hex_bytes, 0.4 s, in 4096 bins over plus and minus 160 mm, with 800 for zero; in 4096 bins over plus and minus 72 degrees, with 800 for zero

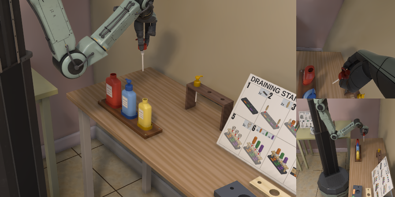R -12 671 1649, 1 100 0, 16 0 99, 26, tips 20 32 148, 31 77 150, 7 77 150, -13 51 68. Base. Camera 983, 1 49 87, 100 -2 0

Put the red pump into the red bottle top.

A3F81A80D7FF809633E6E800800800800800800800800800800800800800800800
